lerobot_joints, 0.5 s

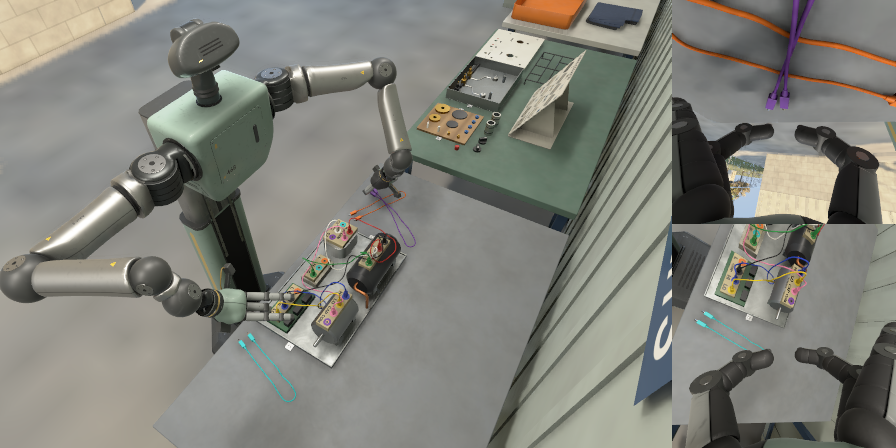R joints 81 93 -71 125 -67 24 101, 431 -321 325, 24 52 -82, 81 36 47, 22, tips 0 -20 129, 23 103 129, 0 19 131, -23 102 129. L joints 93 53 -141 98 -72 5 -155, 309 463 39, -47 22 -85, -31 -95 -8, 21, tips 0 21 129, 23 -101 131, 0 -18 131, -23 -101 130. Torso joints 820. Base. Camera 905 -640 1247, -38 54 -75, 84 55 -4
{"right_j1.pos": 81.4, "right_j2.pos": 92.6, "right_j3.pos": -70.6, "right_j4.pos": 125.4, "right_j5.pos": -66.7, "right_j6.pos": 23.8, "right_j7.pos": 101.2, "right_grip.pos": 17, "right_thumb_x.pos": 0.0, "right_thumb_y.pos": -20.2, "right_thumb_z.pos": 129.1, "right_index_x.pos": 23.0, "right_index_y.pos": 102.8, "right_index_z.pos": 129.0, "right_middle_x.pos": 0.0, "right_middle_y.pos": 19.1, "right_middle_z.pos": 130.9, "right_ring_x.pos": -23.0, "right_ring_y.pos": 102.3, "right_ring_z.pos": 129.5, "left_j1.pos": 93.3, "left_j2.pos": 52.6, "left_j3.pos": -141.1, "left_j4.pos": 97.6, "left_j5.pos": -71.6, "left_j6.pos": 5.4, "left_j7.pos": -154.7, "left_grip.pos": 17, "left_thumb_x.pos": 0.0, "left_thumb_y.pos": 20.6, "left_thumb_z.pos": 129.1, "left_index_x.pos": 23.0, "left_index_y.pos": -101.1, "left_index_z.pos": 130.5, "left_middle_x.pos": 0.0, "left_middle_y.pos": -18.3, "left_middle_z.pos": 130.5, "left_ring_x.pos": -23.0, "left_ring_y.pos": -101.5, "left_ring_z.pos": 130.2, "t1.pos": 820.0, "forward.pos": 0.0, "left.pos": 0.0, "turn_left.pos": 0.0}

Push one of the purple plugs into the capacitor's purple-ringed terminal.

{"right_j1.pos": 81.5, "right_j2.pos": 92.6, "right_j3.pos": -70.5, "right_j4.pos": 125.4, "right_j5.pos": -66.9, "right_j6.pos": 23.9, "right_j7.pos": 101.3, "right_grip.pos": 17, "right_thumb_x.pos": 0.0, "right_thumb_y.pos": -20.3, "right_thumb_z.pos": 129.0, "right_index_x.pos": 23.0, "right_index_y.pos": 102.8, "right_index_z.pos": 129.2, "right_middle_x.pos": 0.0, "right_middle_y.pos": 19.2, "right_middle_z.pos": 130.9, "right_ring_x.pos": -23.0, "right_ring_y.pos": 102.5, "right_ring_z.pos": 129.5, "left_j1.pos": 86.7, "left_j2.pos": 51.9, "left_j3.pos": -137.3, "left_j4.pos": 93.8, "left_j5.pos": -69.8, "left_j6.pos": 4.0, "left_j7.pos": -154.9, "left_grip.pos": 17, "left_thumb_x.pos": 0.0, "left_thumb_y.pos": 20.3, "left_thumb_z.pos": 128.9, "left_index_x.pos": 23.0, "left_index_y.pos": -103.6, "left_index_z.pos": 128.1, "left_middle_x.pos": 0.0, "left_middle_y.pos": -18.0, "left_middle_z.pos": 130.6, "left_ring_x.pos": -23.0, "left_ring_y.pos": -103.6, "left_ring_z.pos": 128.1, "t1.pos": 819.0, "forward.pos": 0.0, "left.pos": 0.0, "turn_left.pos": 0.0}
